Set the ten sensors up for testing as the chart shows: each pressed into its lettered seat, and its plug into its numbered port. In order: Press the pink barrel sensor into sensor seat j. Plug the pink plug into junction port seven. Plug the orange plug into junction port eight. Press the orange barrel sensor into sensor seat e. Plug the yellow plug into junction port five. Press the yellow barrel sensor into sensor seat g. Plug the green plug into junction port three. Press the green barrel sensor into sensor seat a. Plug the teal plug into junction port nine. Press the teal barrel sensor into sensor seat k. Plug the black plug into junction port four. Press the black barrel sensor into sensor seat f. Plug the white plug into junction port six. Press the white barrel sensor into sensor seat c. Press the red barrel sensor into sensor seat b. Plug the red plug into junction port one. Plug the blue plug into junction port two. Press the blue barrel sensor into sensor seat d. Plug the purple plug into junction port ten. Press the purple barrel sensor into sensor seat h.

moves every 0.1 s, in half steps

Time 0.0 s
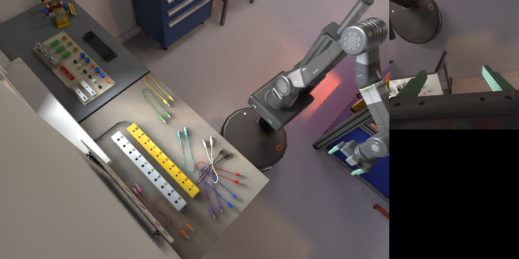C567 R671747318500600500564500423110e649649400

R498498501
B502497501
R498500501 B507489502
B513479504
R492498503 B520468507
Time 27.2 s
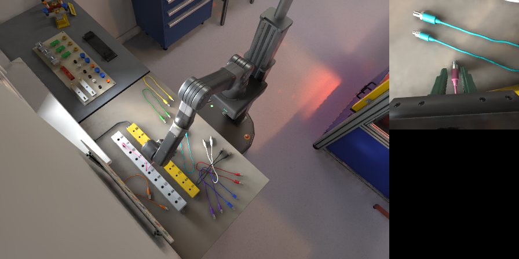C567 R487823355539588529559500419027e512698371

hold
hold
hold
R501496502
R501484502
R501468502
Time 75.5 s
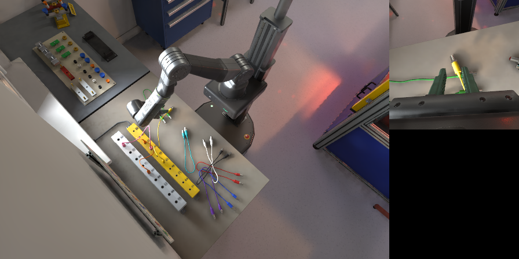C567 R475813414554573542561500421031e492693400

R520504503495462506500
R518506504496462505500
R517508502496466505500
R517516509498478504500
R519526518
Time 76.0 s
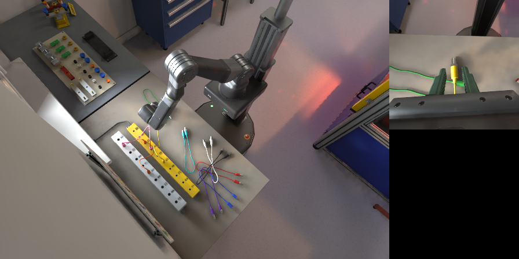C567 R479816416538576552580500440031e498689394

R512534516
R505534506
R501524502
R501514502498500501469
hold
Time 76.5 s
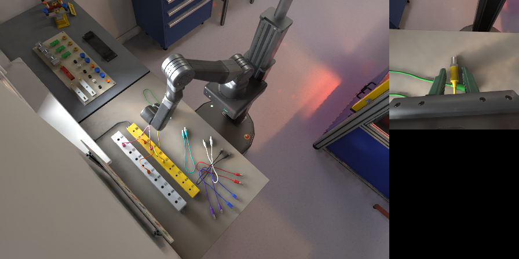C567 R480823417538576552580500441031e495694393

R503500500500500500500
hold
hold
hold
R500496500
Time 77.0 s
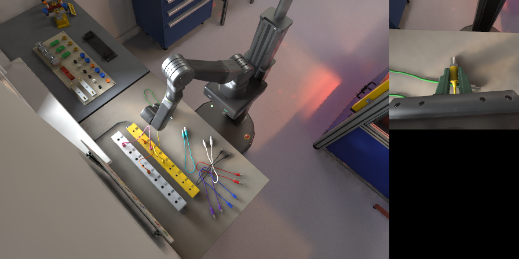C567 R480823417538576552580500441015e495694393

R500484500
R503468500
R503450500
R503442500
R503458500
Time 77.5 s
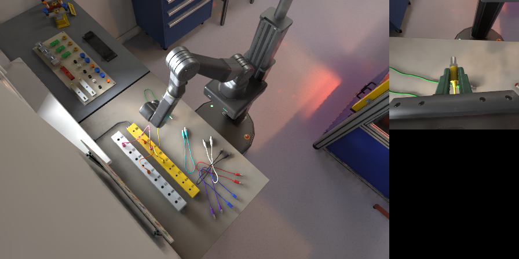C567 R480813417538577552580500441015e500687395

hold
hold
hold
R489482476484500505500
R477462447466500511500
